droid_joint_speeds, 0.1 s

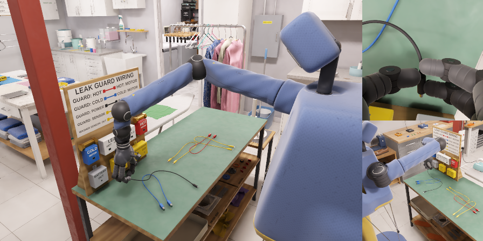R joints 102 4 -111 85 -71 11 72, 789 146 100, 4 0 -100, -17 99 -1, 0, tips 0 -14 159, 15 5 160, -15 13 161. Torso joints 692. Base. Camera -22 801 843, 54 -74 -40, -81 -58 -2

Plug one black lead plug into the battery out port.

[-0.07, -0.27, 0.03, -0.42, -0.05, 0.06, 0.33, 1.00, 0.000, 0.011, -0.009, 0.000, -0.012, -0.006, 0.000, -0.010, -0.005, -0.008, 0.000, 0.000, 0.00]
